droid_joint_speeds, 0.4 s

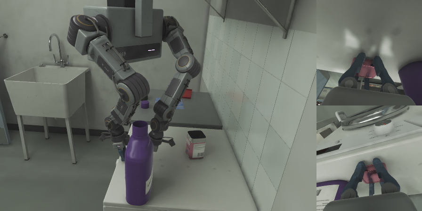R joints 58 -8 15 104 15 56 -29, 101 -104 19, 18 15 -97, -63 78 0, 18. L joints 64 -20 31 70 26 -1 -133, 186 -36 18, -18 -15 -97, 63 -78 0, 18. Torso joints 730. Base. Camera 770 -648 639, -61 69 -39, 74 67 4

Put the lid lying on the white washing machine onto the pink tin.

[0.28, 0.18, 0.46, 0.48, 0.59, 0.12, 0.17, 0.75, 0.48, 0.20, 0.21, 0.67, 0.07, 0.13, 0.18, 0.75, 0.001, 0.000, 0.000, 0.000]
